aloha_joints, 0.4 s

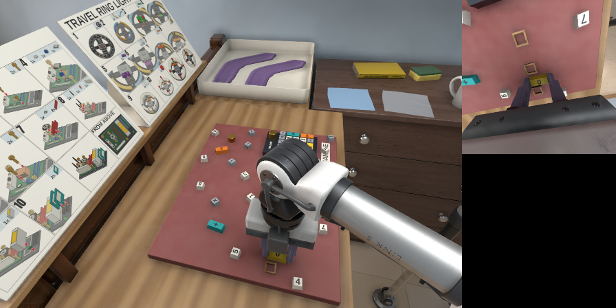R joints -88 100 84 116 79 92 61, 618 207 906, -1 0 -100, -100 0 1, 34. Torso joints 570. Camera 606 467 1387, 25 -70 -67, -96 -28 -6
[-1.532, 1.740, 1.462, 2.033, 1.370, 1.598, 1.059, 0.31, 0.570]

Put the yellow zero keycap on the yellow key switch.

[-1.533, 1.768, 1.436, 2.044, 1.333, 1.605, 0.948, 0.22, 0.569]
